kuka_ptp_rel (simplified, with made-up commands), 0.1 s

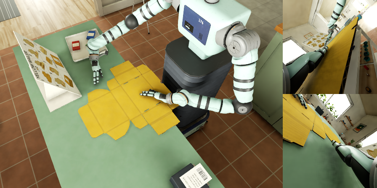R joints 40 35 -21 49 117 -70 -61, 573 -261 797, 12 24 -96, 46 85 27, 25, tips 46 87 63, 22 120 81, 4 129 85. L joints 7 37 -47 110 22 -24 19, 362 60 776, 29 -34 -90, -63 64 -44, 25, tips 46 -87 63, 22 -121 81, 4 -129 85. Torso joints 286. Base. Camera 746 567 1775, -29 -48 -83, -85 52 -1

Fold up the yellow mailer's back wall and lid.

R: PTP_REL {A1 0.04, A2 -0.03, A3 -0.01, A4 -0.07, A5 0.00, A6 0.00, A7 -0.02}
L: PTP_REL {A1 -1.24, A2 -0.81, A3 0.79, A4 -0.36, A5 -2.96, A6 2.31, A7 -1.85}
L: GRIP(24.6)
